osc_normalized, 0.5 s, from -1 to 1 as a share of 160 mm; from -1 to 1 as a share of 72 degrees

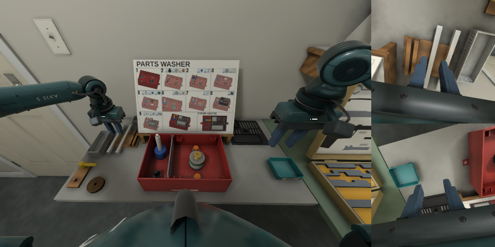R 339 -270 203, 1 -1 -100, 2 100 -1, 37. L 491 299 88, 0 0 -100, 2 100 0, 23. Base. Head 0 42. Camera 113 0 478, 74 0 -67, 0 -100 0

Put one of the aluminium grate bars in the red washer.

[0.001, 0.000, -0.002, 0.000, 0.000, 0.000, 0.32, 0.000, 0.007, -0.181, 0.000, 0.000, 0.009, 0.58, 0.000, 0.000, 0.000, 0.000, 0.000]
